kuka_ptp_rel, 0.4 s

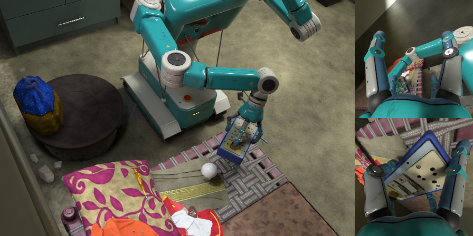R joints 105 40 -72 74 68 -103 25, 652 -193 153, 19 -37 -91, 88 48 -1, 81, tips 0 -49 123, 91 0 113, 0 45 123, -83 0 118. L joints 99 22 -14 142 -117 79 -31, 298 -51 501, 14 -99 -7, -96 -15 23, 126, tips 0 73 123, 73 0 123, 0 -73 123, -73 0 123. Torso joints 70. Camera 1077 -833 1123, -48 39 -78, 54 84 9

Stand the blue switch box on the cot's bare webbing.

R: PTP_REL {A1 -6.08, A2 -7.65, A3 0.49, A4 -11.70, A5 -1.60, A6 9.19, A7 -1.54}
R: GRIP(66.1)
L: PTP_REL {A1 -0.15, A2 0.02, A3 0.02, A4 0.19, A5 -0.03, A6 0.01, A7 0.06}
